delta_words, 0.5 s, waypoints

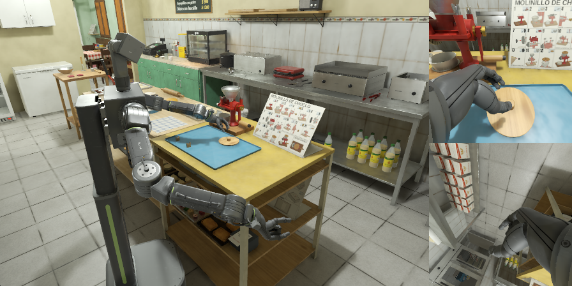R 217 642 719, 98 0 18, 0 100 1, 27, tips 12 12 105, 12 66 106, 6 37 63, -8 34 55, -18 33 50. L 49 674 1660, 54 77 -35, -55 0 -84, 37, tips 13 -15 104, 20 -64 105, 5 -64 105, -9 -34 55, -18 -33 50. Base. Camera 765, -1 42 91, 100 3 0

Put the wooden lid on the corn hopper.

R right 0 open 1t500500500i500500500m500500500r500500500l500500499 L right 17 down 57 near 11 tipaway 0 close 1t500500500i500500500r500500500l500500500 B500500500
